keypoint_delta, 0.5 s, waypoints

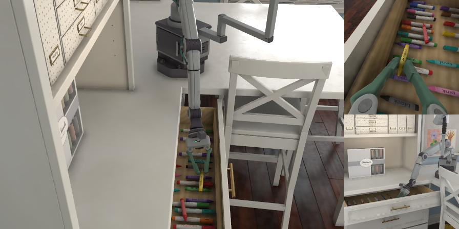R 109 949 1033, 11 65 -75, -98 19 2, 12. Camera 1727, 0 56 83, 100 0 0

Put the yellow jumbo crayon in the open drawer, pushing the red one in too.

R500500500521496500478505501
